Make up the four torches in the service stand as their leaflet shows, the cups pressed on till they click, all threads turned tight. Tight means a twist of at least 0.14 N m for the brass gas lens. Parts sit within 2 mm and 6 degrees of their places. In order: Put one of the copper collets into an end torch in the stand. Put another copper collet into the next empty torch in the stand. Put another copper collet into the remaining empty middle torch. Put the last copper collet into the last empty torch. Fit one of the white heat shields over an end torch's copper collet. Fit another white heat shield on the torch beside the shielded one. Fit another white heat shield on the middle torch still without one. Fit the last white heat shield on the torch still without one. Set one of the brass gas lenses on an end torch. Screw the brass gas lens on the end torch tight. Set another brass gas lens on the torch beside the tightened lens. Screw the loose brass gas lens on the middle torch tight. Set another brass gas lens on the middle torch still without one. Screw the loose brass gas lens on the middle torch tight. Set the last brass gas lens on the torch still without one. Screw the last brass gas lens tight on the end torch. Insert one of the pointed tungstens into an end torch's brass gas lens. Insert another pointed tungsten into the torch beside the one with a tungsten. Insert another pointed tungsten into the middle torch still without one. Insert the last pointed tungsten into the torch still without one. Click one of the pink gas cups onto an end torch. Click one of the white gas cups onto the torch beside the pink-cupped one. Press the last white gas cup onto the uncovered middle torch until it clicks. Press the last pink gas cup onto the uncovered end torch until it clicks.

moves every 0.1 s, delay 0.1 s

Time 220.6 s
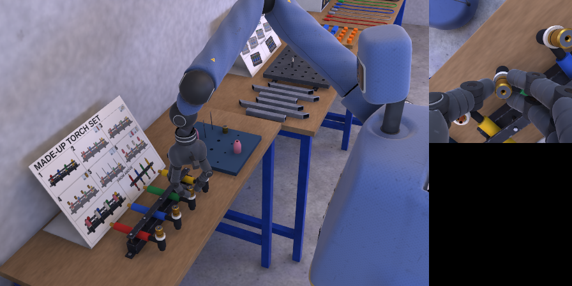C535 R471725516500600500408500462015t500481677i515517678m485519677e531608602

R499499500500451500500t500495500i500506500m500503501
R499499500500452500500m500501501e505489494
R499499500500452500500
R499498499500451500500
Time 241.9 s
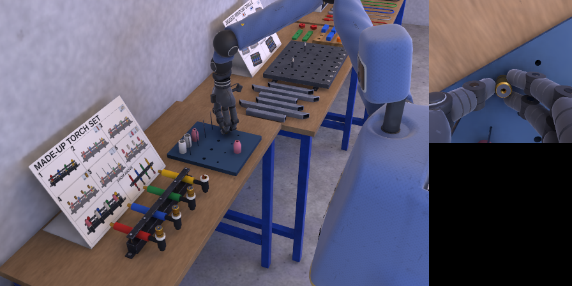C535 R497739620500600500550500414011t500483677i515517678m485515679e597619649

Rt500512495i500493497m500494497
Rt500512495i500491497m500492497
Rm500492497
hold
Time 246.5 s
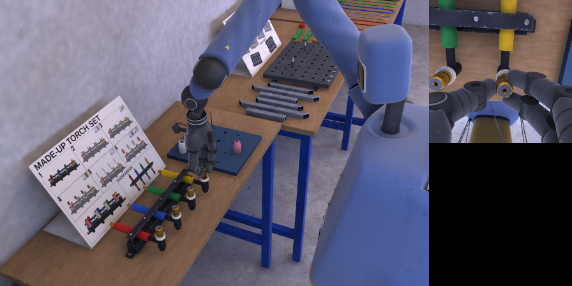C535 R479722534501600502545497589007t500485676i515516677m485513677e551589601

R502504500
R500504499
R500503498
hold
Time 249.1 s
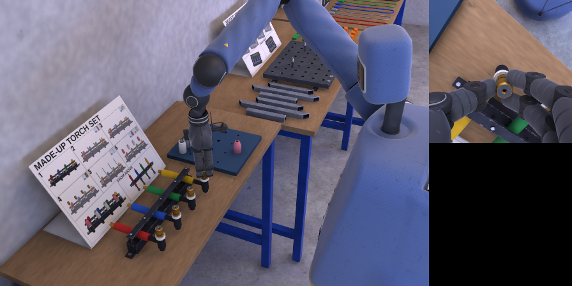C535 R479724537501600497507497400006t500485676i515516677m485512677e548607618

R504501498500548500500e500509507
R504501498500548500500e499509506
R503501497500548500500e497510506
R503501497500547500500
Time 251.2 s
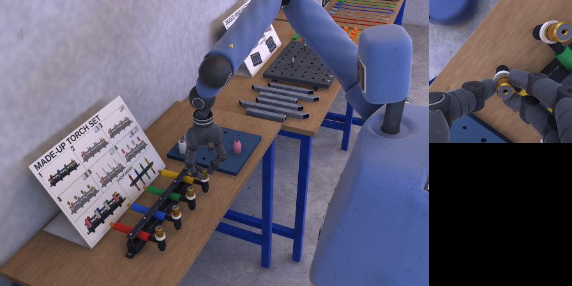C535 R481725536497600499405497470012t500483676i515519677m485515677e549609619

R499499498500452499500t500493500i500508500m500511501
R499499499501451500500i500504501m500510501e502493495
R499499500501451500500i500500501m500503501
R499498499501451500500t500499500m500499500e502491493
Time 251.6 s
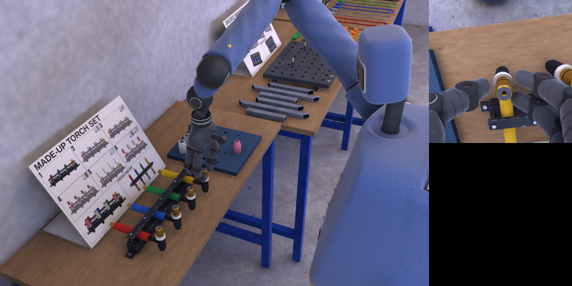C535 R480725536499600498447498415028t500476676i515526678m485526678e549606617

R498498499500453499500
R498498499500454500500e498499498
R498498499501454500500
R499499499501453500500
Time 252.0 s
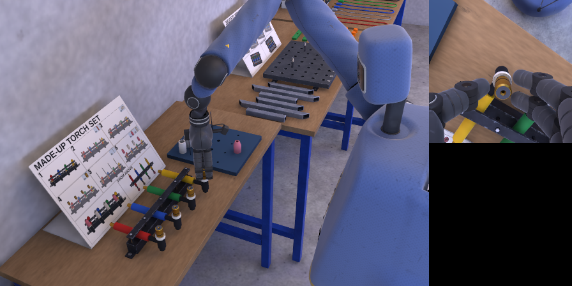C535 R480724536500600499514499401027t500475676i515524678m485524678e550603615

R499499497501452500500e501493493
R499499497500451501500
R499498497500451501500e503490493
R499498498500452500500
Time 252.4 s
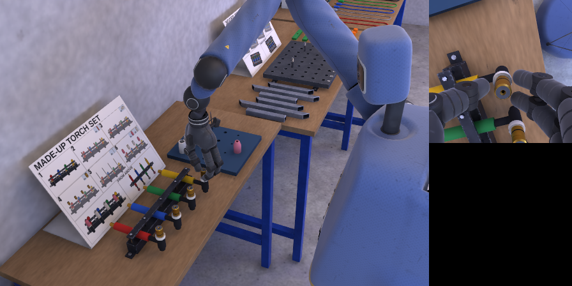C535 R479724536500600499576500435027t500475676i515524678m485524678e550600612

R500498498501452500500
R500499497500452500500e503492493
R500499497500451500500
R501499497500451500500e504491492
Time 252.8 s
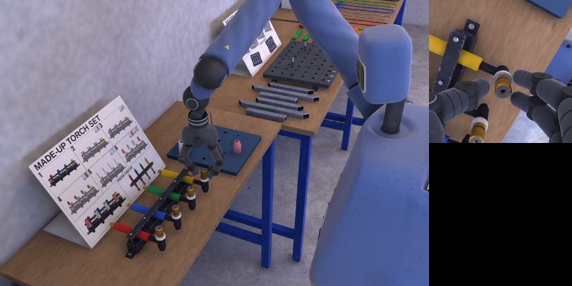C535 R479724536500600500600500500027t500475676i515524678m485524678e551595608

R501499497500451500500
R501498498500452500500e504491493
R501499498500452500500
R501499498500451500500e504491492
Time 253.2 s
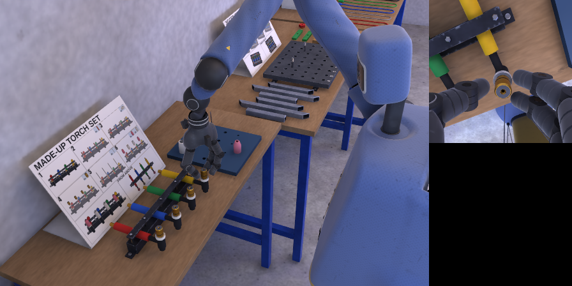C535 R479724535500600500580500560027t500475676i515524678m485524678e552591604

R501499498500451500500
R502498498500452500500e505490492
R502499498500452500500
R502499498500452500500e504491492
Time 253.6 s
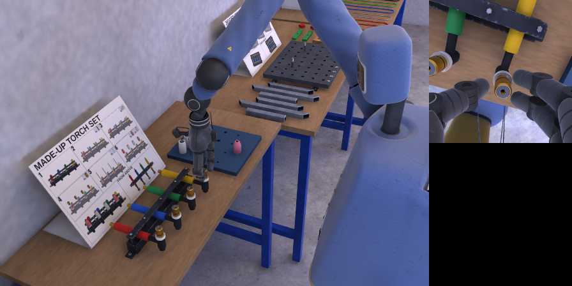C535 R480724535500600500512500599027t500475676i515524678m485524678e554586600

R502499499500451500500t500503500i500495500m500496500
R502499500500451500500t500504500m500495500e505491492
R502499500500452500500i500494500
R501499499500455499500t500504501i500494500m500495500e503492491
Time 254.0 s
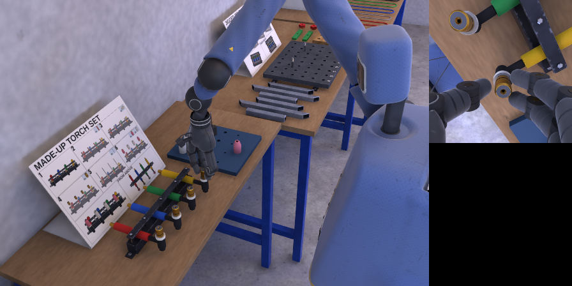C535 R480724535500600500443500582020t500478676i515521678m485521678e556582595

R501499499500458499500t500504501i500494500m500495500
R501498499500472500500t500504500i500494500m500495500
R501499499t500506500i500499500m500495500
R500499499500500500500t500506500m500499500
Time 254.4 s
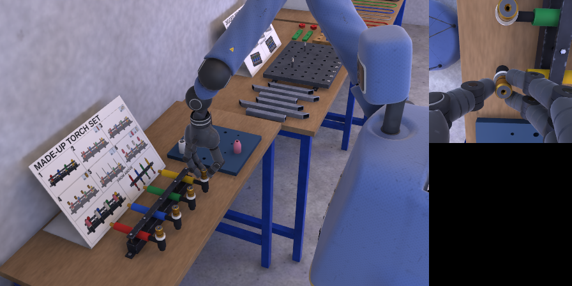C535 R481724535500600500411500545011t500482677i515516679m485516678e558579592

R500499499500504500500t500502499i500496498m500498499
R500499498500507500500t500506497i500492497m500495498
R500499499500511500500t500511494i500488496m500490496
R500499498500523500500t500513494i500488496m500489496e497504505
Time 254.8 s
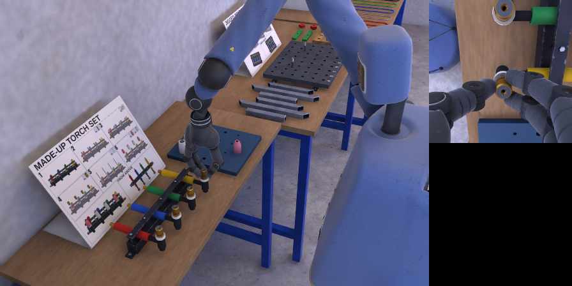C535 R481724535500600500414500552009t500484677i515514678m485515678e557579593

R500499498500538500500t500513494m500489496
R499499498500547500500
R499499498500549500500e495511510
R499499498501548500500
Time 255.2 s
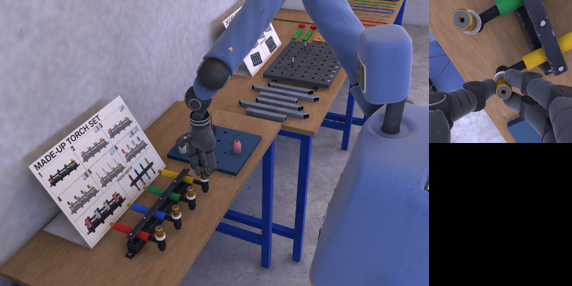C535 R480724535500600499455501589007t500484676i515513678m485514678e556582596

R499498498501548500500
R499498499500549500500e496512512
R499499499500549500500
R500499499500548500500
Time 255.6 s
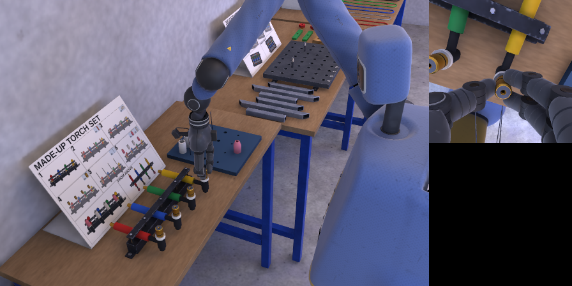C535 R479724535500600500525500597007t500484676i515513678m485514678e554586600

R500499499500548500500e496510510
R500499499500549500500
R500499499501549500500
R500499500501549500500e496512510
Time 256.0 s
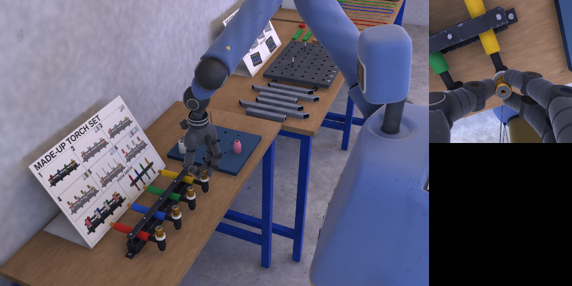C535 R479724535500600500583500556007t500484676i515513678m485514678e552591604

R500499500500548500500
R500499500500548500500e497511510
R501499500500549500500
R501499499501549500500e496510508
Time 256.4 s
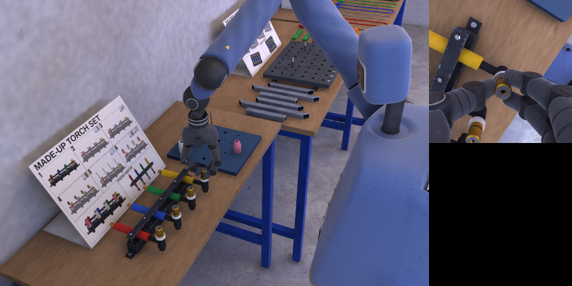C535 R479724536500600500599500488007t500484676i515513678m485514678e551595608

R501499500501548500500
R501499499500548500500e498510509
R501499500500549500500
R502499499500549500500
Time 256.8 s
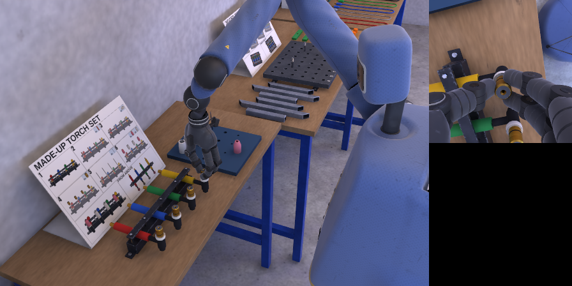C535 R479724536500600500567500426007t500484676i515513678m485514678e550599611

R502499499501549500500e498510508
R502499499501548500500
R502499498501548500500e498508507
R502499498500549500500
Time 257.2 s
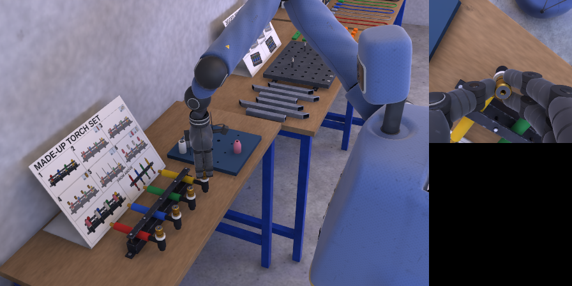C535 R480725536500600500501500400007t500484676i515512678m485514678e549603614

R502499498500549500500e498510507
R502499498500548500500
R502499498501548500500e497509506
R501499498500549500500
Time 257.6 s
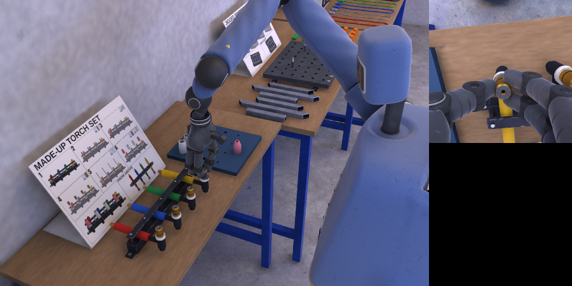C535 R480725536500600500435500424007t500484676i515512678m485514678e548607617

R501499497500549500500e496509505
R501499497500548500500
R501499497501548500500
R501499498500538500500e498507503
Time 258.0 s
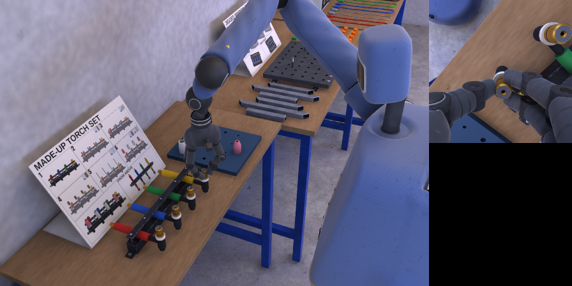C535 R481725535500600500401500486007t500484676i515513678m485514678e546611619

R501499498500519500500
hold
hold
R501499499500501500500t500510496i500493497m500492497e501498499
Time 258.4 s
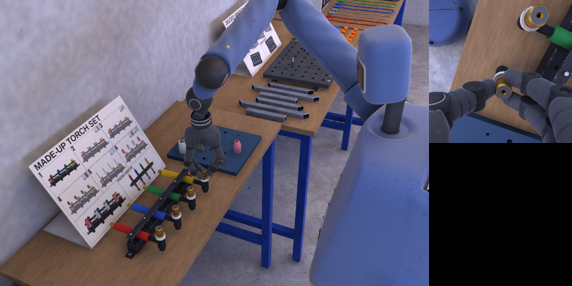C535 R481725535500600500401500512007t500484676i515513678m485514678e545612619

R501499499500499500500t500503499i500498499m500497499e504490495
R501499499500486500500t500499500i500501500m500501500e507483491
R501498500500471500500t500498500i500502500m500502500
R500499500500459499500t500497500i500503500m500503500e504492496
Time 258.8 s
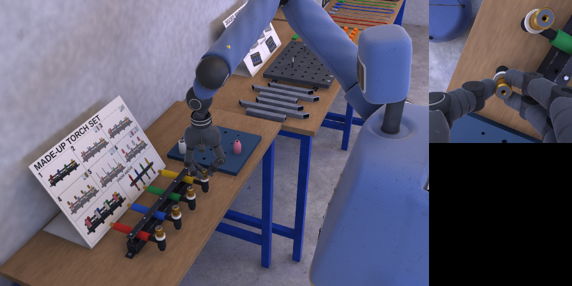C535 R481725535500600500400500500010t500483676i515515678m485515678e547607617

R499499500500453499500t500496500i500503500m500504500
R499499500500452500500t500492500i500509499m500509500e504492495
R500499500500452500500t500494500i500509499
R500498500500452500500i500506500m500504500
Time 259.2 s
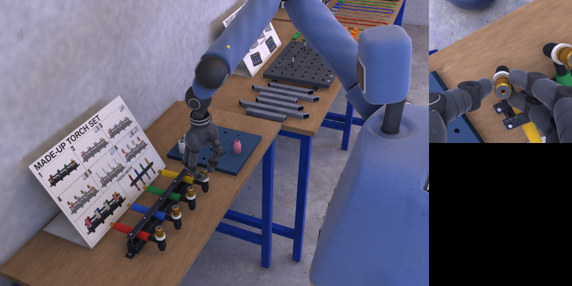C535 R480725536500600500423500437022t500477676i515521678m485522678e549604615

R499498499500454500500i500502500e500500501
R499499499500455500500
R499500499500454500500i500499500
R499499499500453500500e502493495
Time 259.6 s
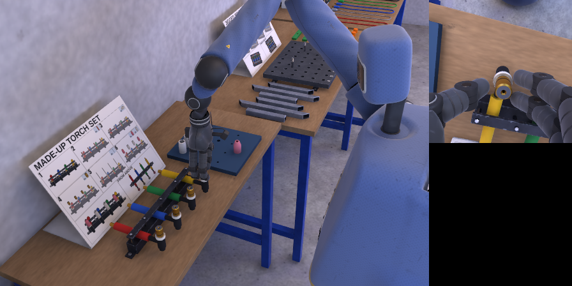C535 R480725536500600500480500402027t500475676i515525678m485524678e549602614

R499499498500452500500
R499498498500451500500e503491493
R499498498500451500500
R499499499500452500500e503491493
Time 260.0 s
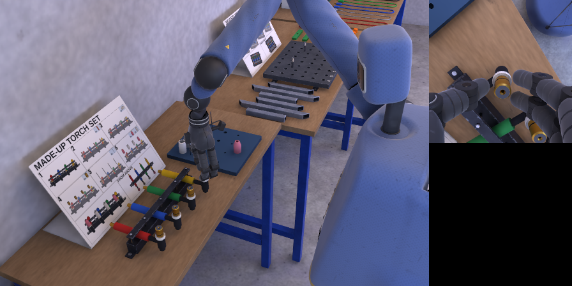C535 R479724536501600500550500413027t500475676i515524678m485524678e550598611

R499499498500452501500
R499499498500452501500
R500499497500451500500e502491492
R500499497500451500500
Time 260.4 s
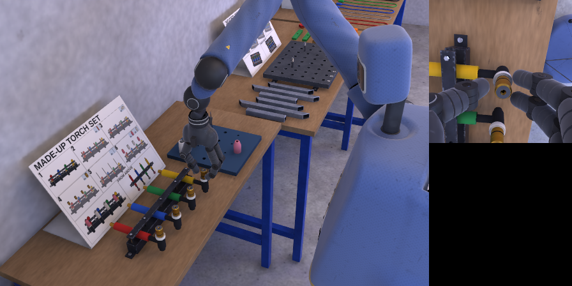C535 R479725536500600500594500467027t500475676i515524678m485524678e551595608

R500498497500452500500e502490490
R501498497500451500500
R501499497500450500500e503491491
R501499498500450500500
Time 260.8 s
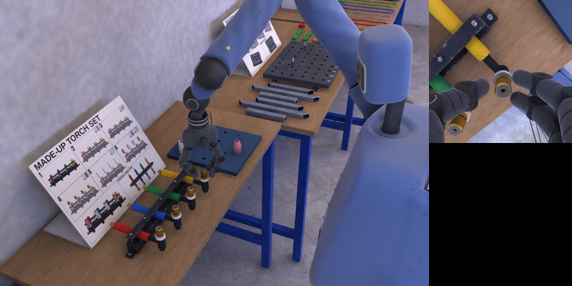C535 R479724535500600500592500539027t500475676i515524678m485524678e553590603

R501498497500450500500e504490491
R501499498500450500500
R501499497500449500500e504490490
R502499498500449500500
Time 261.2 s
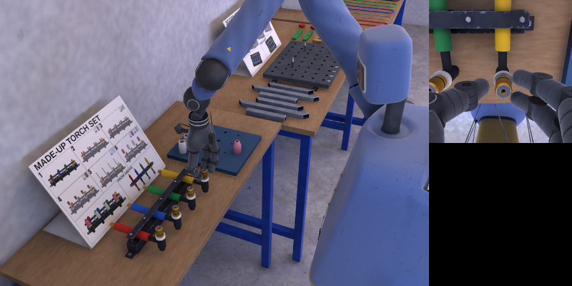C535 R479725535500600500542500591027t500475676i515524678m485524678e554585598

R502499499500450500500e505491491
R502499499500451500500
R502499499500452500500t500505500i500495500m500495500e504491491
R502498499500452500500
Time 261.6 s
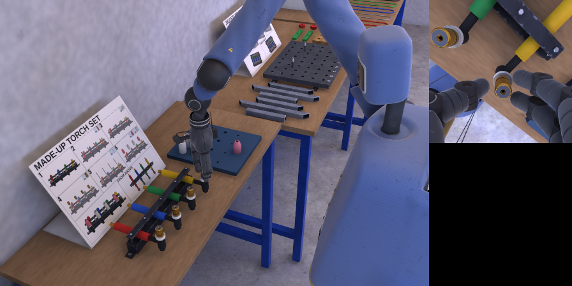C535 R480725535500600500469500595027t500475676i515524678m485524678e556581594

R502498500500453500500i500495500m500495500e504491490
R501499499500456500500t500505500i500495500m500495500
R501499500500463500500i500495500m500495500
R501499499500479500500t500505500i500495500m500495500
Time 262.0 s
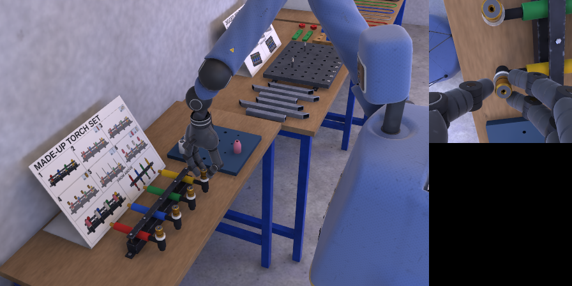C535 R480724535500600500417500556014t500481676i515518678m485518678e558577589

R500499499500495500500t500502500i500495500m500495500
R500499499500502500500i500499499m500499499
R500499498500504500500t500506497i500496498m500495498
R501499498500508500500t500511495i500493496m500493496
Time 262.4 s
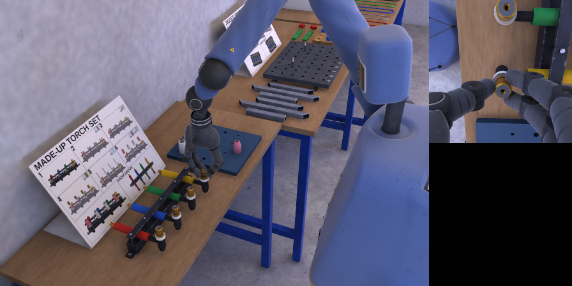C535 R481724535500600500412500548011t500482677i515515678m485515678e559576588

R500499498500516500500t500510496i500493497m500493497e498503502
R499499498500530500500
R499498498500542500500i500494498
R499499498500547500500t500510496i500493498m500492497e495510513
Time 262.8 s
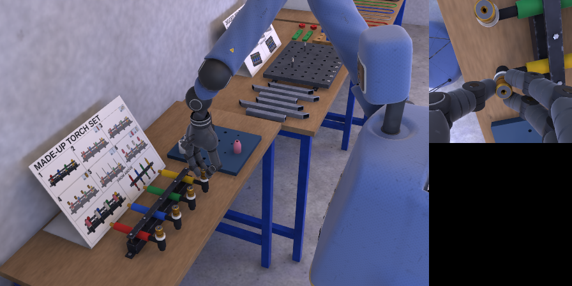C535 R480725535500600500432500574008t500484676i515514677m485514677e558577590

R499499498500548500500t500511495i500492497m500491497
R499499498500549500500t500513495i500491497m500490497
R499499499500549500500e495511511
R499499499501549500500
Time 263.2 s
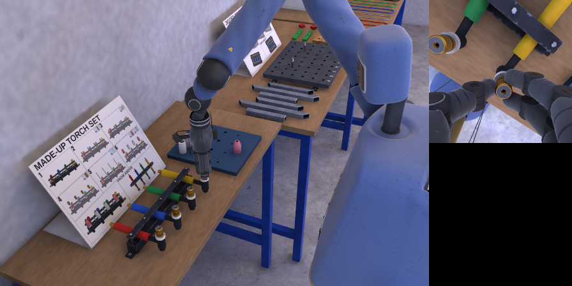C535 R480725534500600499497501600007t500484676i515514677m485514678e556582595

R499499499501550500500
R499499499500550500500e496512513
R499499500500550500500
R500499500500551500500e496511511
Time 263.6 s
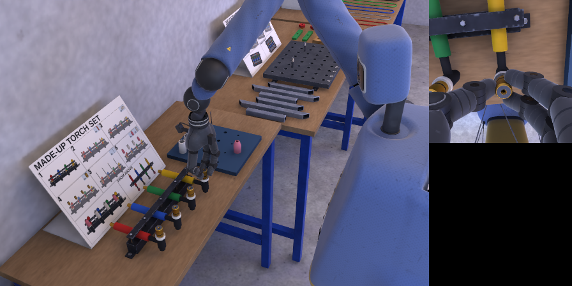C535 R479725535500600500565500576007t500484676i515514678m485514678e554586599

R500499500500551500500
R500499500501549500500
R500499500501548500500e496511510
R501499500500549500500
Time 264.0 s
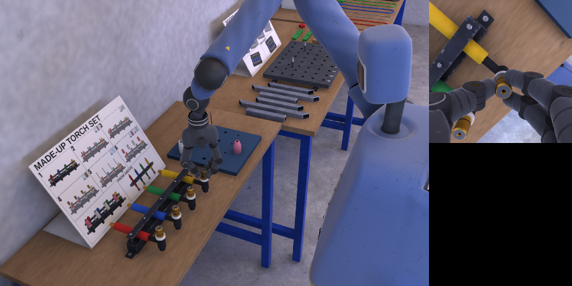C535 R479725535500600500599500512007t500484676i515514678m485514678e552591604

R501499500500549500500e498511510
R501499500500548500500
R501499499501548500500
R502499499501549500500e496510509
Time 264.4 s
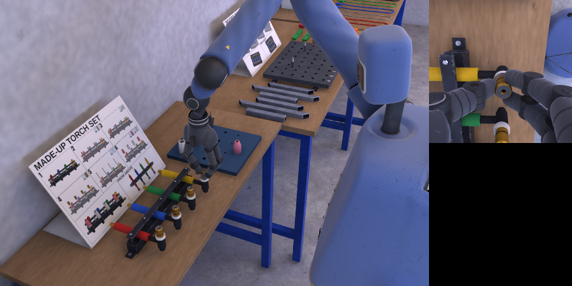C535 R479725536500600500583500444007t500484676i515514678m485514678e551595608

R502499499500549500500
R502499499500548500500e498510509
R502499499500548500500
R502499498500549500500e497510507
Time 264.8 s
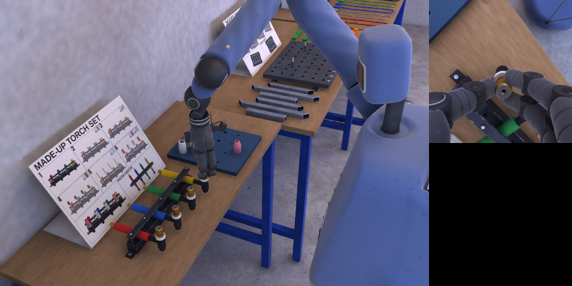C535 R479725536500600500525500403007t500484676i515514678m485514678e550599612

R502499498500549500500
R502499498500548500500e496510506
R502499498500548500500
R502499497500549500500e497510506
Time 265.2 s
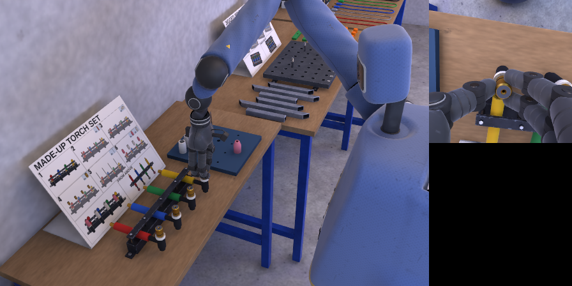C535 R480725536500600500463500407007t500484676i515514678m485514678e549603614

R501499497500549500500
R501499497500548500500e496510505
R501499497500548500500
R501499497500548500500e496510505
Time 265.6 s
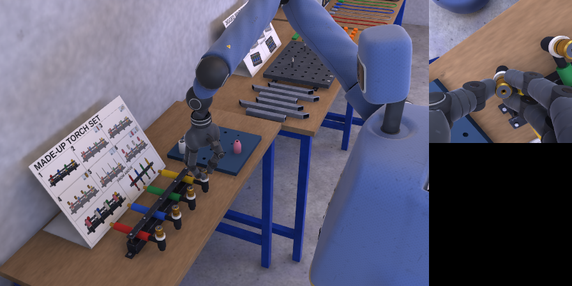C535 R481725536500600500411500454007t500484676i515514678m485514678e548607617

R501499497500544500500
R500499497500527500500
R500499498500510500500
hold
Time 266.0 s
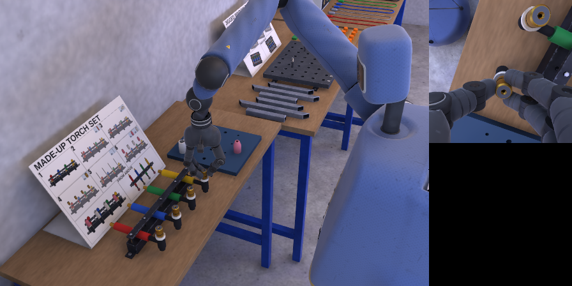C535 R481725535500600500401500512007t500484676i515514678m485514678e546610618

Rt500510496i500494498m500492497
Rt500506498i500497499m500495498
R500499498500501500500t500502499i500499499m500499499
R500499498500499500500t500499500i500501500m500501500
R500499499500484499500t500498500i500502500m500502500e502497499
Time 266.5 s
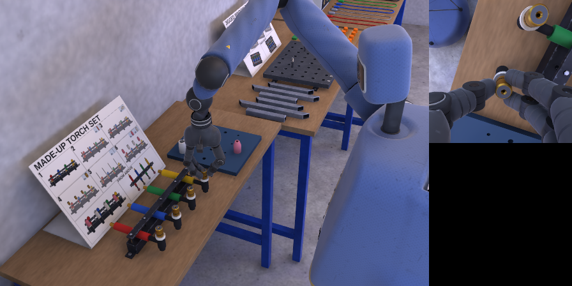C535 R481725535500600500401500513008t500484677i515514678m485515678e546610618

R500499500500468499500t500497500i500503500m500503500
R500499500500458500500t500496500i500504500m500505500e504494498
R500499500500453500500t500493500i500508500m500509500
R500499500500451500500i500506500e504492497
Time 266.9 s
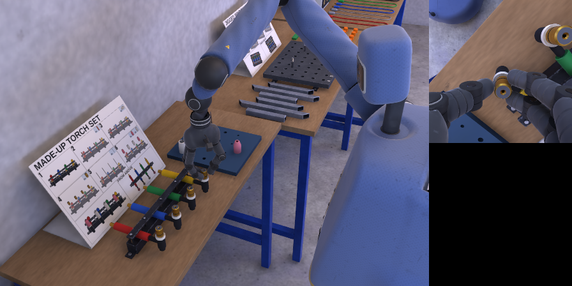C535 R480725536500600500406500465017t500479677i515518678m485519678e547608617

R500499500500451500500m500504500
R500499500500452500500i500502500e504492496
R499499500500452500500
R498499499500451500500e502493495
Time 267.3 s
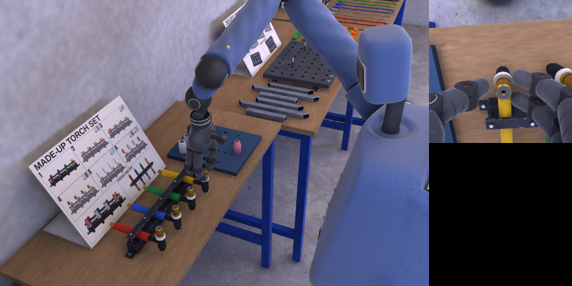C535 R480725536500600500453500412027t500475677i515524678m485525678e548604615

R499499499500451500500
R499498499500451500500e503491494
R499499499500452500500
R499499498500452500500e503491493
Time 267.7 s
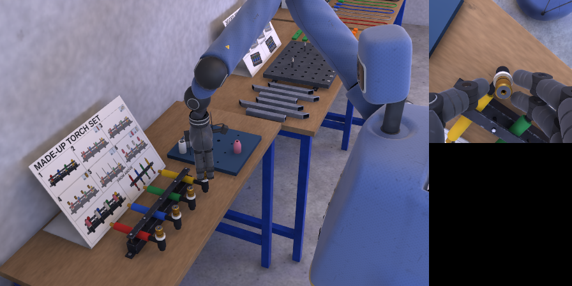C535 R480725536500600500514500401027t500475677i515524678m485525678e550600612

R499499498500452500500
R499498498500451500500
R499498497500451500500e503491493
R500499498500452500500
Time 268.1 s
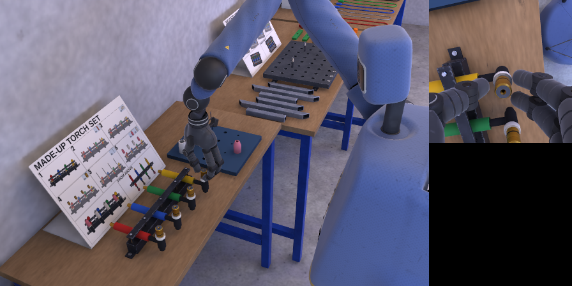C535 R479725536501600500581499442027t500475677i515524678m485525678e551597609

R500499497500452500500e503490492
R500499497500451500500
R500499497500451500500e503491492
R501499497500452500500
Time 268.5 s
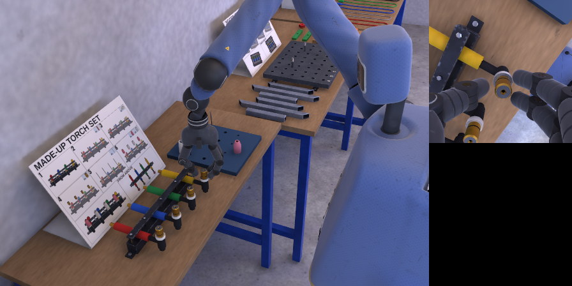C535 R479725535501600500599499510027t500475677i515524678m485525678e552592605

R501499497500452500500e504491493
R501498498500451500500
R501498497500451500500e504490492
R502499498500452500500
